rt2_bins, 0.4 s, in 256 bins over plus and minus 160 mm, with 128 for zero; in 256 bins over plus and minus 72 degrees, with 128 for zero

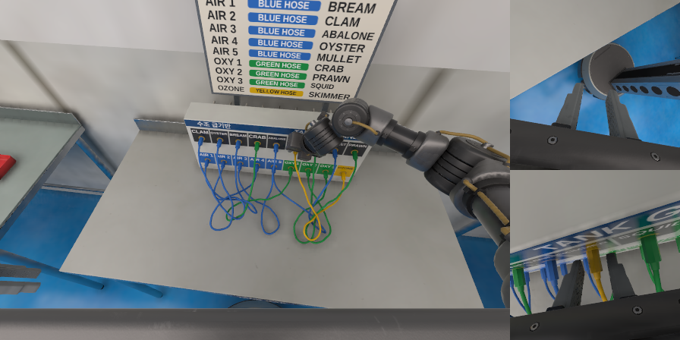R 629 -139 193, 51 15 -85, -12 -97 -24, 30. L 222 490 232, 10 -54 -84, -75 -59 29, 30. Base. Head 0 54. Camera 123 0 788, 58 0 -81, 0 -100 0

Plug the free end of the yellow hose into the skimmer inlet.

0 106 107 160 132 116 135 185 128 128 128 128 128 128 185 128 128 128 128 128
